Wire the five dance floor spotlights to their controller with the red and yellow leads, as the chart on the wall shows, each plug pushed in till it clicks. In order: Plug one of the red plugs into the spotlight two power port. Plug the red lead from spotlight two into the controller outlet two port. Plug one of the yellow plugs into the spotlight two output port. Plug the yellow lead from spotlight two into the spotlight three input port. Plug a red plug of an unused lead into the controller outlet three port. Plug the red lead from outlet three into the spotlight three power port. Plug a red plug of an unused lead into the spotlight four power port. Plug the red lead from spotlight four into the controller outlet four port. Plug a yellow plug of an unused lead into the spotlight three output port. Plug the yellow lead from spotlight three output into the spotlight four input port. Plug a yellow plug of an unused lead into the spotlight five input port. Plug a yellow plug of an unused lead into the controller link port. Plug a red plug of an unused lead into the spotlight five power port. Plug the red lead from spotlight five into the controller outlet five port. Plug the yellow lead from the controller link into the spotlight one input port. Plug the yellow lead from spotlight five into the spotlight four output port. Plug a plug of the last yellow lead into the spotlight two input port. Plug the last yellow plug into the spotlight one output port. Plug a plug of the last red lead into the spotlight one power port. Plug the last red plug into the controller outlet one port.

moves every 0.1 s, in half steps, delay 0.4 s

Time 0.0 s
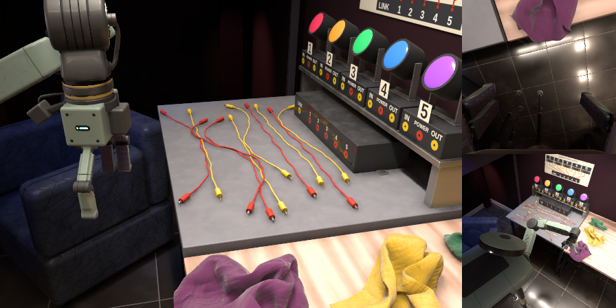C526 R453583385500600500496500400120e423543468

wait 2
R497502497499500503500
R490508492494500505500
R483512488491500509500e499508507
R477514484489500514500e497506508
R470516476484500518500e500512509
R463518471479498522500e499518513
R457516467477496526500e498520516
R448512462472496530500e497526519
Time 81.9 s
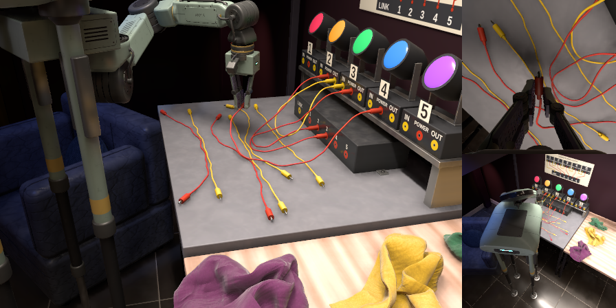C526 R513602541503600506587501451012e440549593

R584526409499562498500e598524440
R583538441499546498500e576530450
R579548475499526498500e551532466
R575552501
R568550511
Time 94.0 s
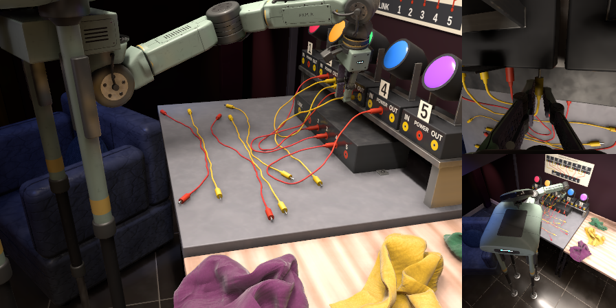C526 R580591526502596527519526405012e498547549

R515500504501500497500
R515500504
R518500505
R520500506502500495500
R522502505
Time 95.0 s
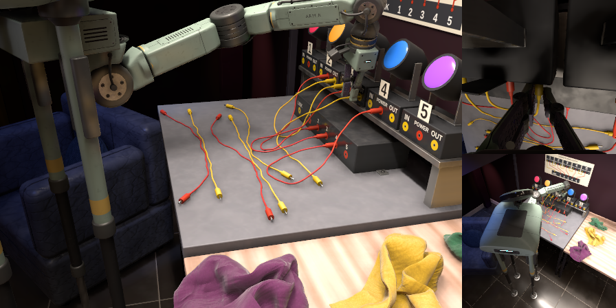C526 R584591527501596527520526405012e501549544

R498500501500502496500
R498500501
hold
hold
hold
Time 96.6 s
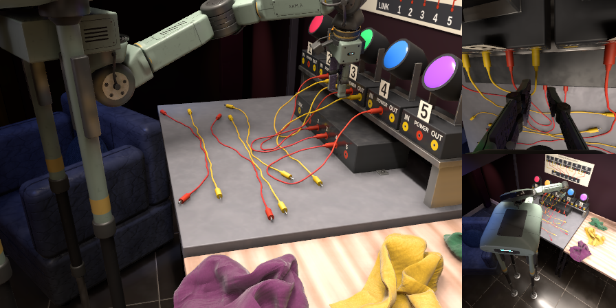C526 R569585519508596525508524403026e490542558

R444542424488588512500e507550516
R476554432487590515500e525564502
R510566440490588516500e541572484
R528578446491584515500e548572470
R530584456494560511500e541562469
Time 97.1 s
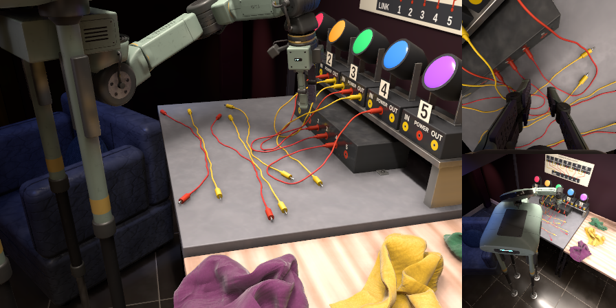C526 R546588502515598509454515412026e484546568

R525582467496536506500e529552476
R514564478498516501500e516534486
R508546488
R504522494
R502506499
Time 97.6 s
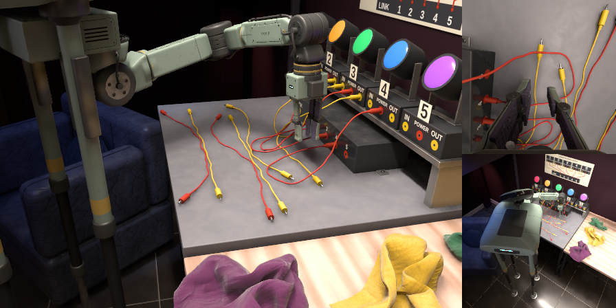C526 R548608486502600494405500468026e495566562

hold
hold
R501512497500502500496
R504526494
R507536490500504500500
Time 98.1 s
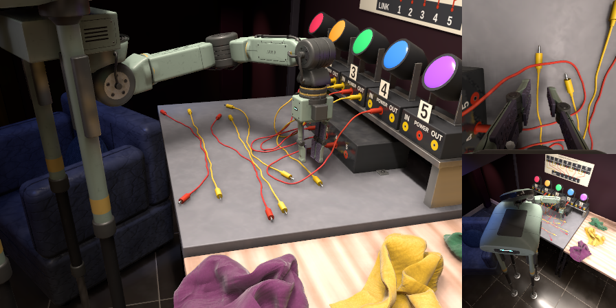C526 R549616484502600493404500472026e496569561

R508538488
R508528479500502500500
R508516470
R508508468
R507504473e513494481
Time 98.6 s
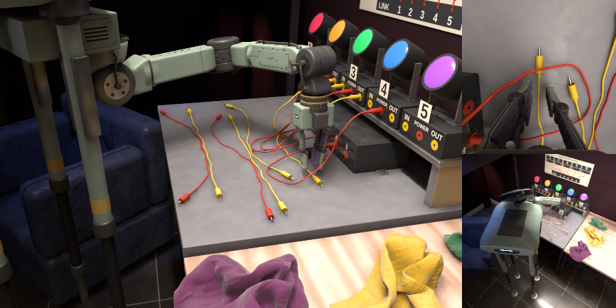C526 R550623482502600493403500474022e497572560

R504500485
hold
R500500500
hold
R500500500500500500478
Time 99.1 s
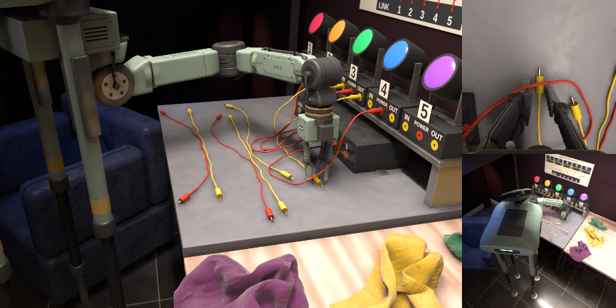C526 R552625476502600493403500474022e500573555

hold
hold
hold
hold
hold
R499500503
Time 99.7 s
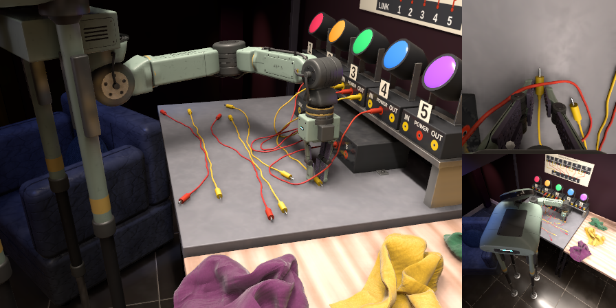C526 R552625476502600493403500474013e501573554

R496498515
R492494530
R489482544
R488468547
R491444535
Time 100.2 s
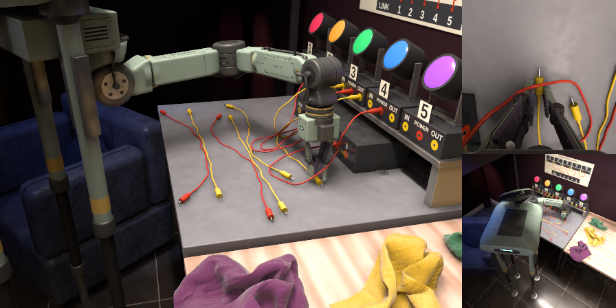C526 R552625477502600493403500474012e500573555

R494424520501498502500e489458509
R490410516499484503500e489446505
R483406521498466505500e484448509
R474414529495440509500e476456520
R472430535492418512500e468462527
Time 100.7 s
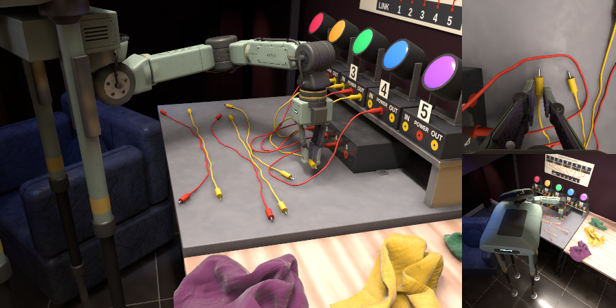C526 R550616486502600493403500474012e496571562

R486444542489406514500e464470532
R512456547486402513500e465476529
R549468555484402509500e471484524
R577480560483404506500e482490515
R597488559486412502500e496494502
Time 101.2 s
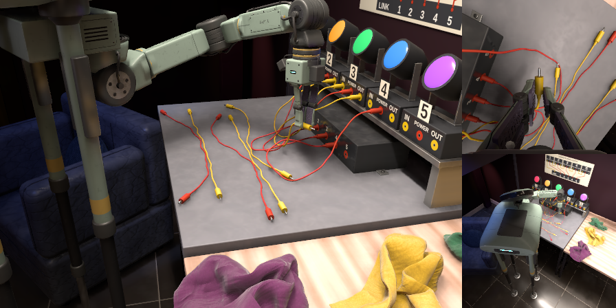C526 R544595493500599489427492432012e490558566

R603496554488426499500e510498489
R603506544492448497500e524502476
R591514531497472497500e532508468
R569516517e530510469
R548512509501498497500e525506473
